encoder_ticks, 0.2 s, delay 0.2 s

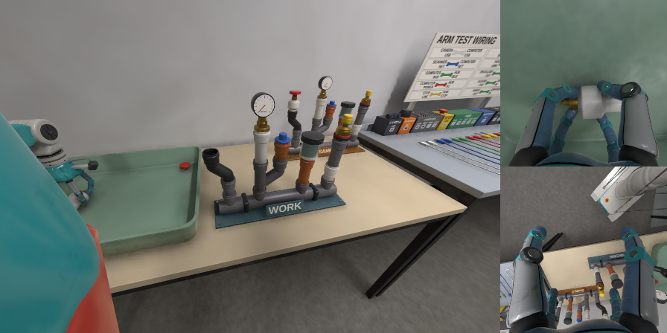R joints 105 40 -78 80 -71 95 152, 486 -99 459, 0 0 -100, 0 100 0, 126, tips 0 -73 123, 72 0 123, 0 72 123, -72 0 123. L joints -27 43 40 68 51 -81 46, 56 737 31, -2 -1 -100, 16 -99 1, 42, tips 0 35 123, 19 0 122, 0 -21 122, -34 0 122. Torso joints 532. Base. Head 43 33. Camera 141 61 406, 61 57 -55, 68 -73 0
3243,2501,1165,2955,1243,3126,3781,126,0,-73,123,72,0,123,0,72,123,-72,0,123,1744,2535,2500,2816,2626,1129,2573,42,0,35,123,19,0,122,0,-21,122,-34,0,122,532,0,0,2048,2536,2426

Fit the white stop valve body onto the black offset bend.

3242,2502,1165,2956,1243,3126,3781,126,0,-73,123,72,0,123,0,72,123,-72,0,123,1715,2544,2523,2883,2642,1083,2604,27,0,10,113,-12,0,101,0,10,102,-2,0,108,532,0,0,2048,2536,2426
